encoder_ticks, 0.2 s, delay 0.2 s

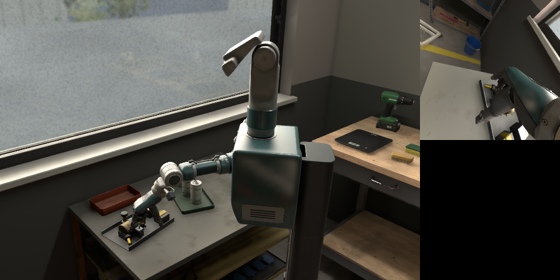R joints 1 54 -21 114 43 -53 10, 454 -235 911, -1 -1 -100, 92 39 -1, 69, tips 15 -11 123, 16 102 125, 6 43 78, -10 40 66, -21 39 60. Torso joints 833. Base. Camera 31 973 1800, 14 -91 -39, -99 -16 1
2058,2663,1807,3340,2534,1446,2165,69,15,-11,123,16,102,125,6,43,78,-10,40,66,-21,39,60,833,0,0,2048

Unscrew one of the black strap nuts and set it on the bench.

2073,2655,1797,3329,2527,1443,2156,65,15,-3,124,15,101,125,6,44,74,-10,40,67,-21,39,60,833,0,0,2048
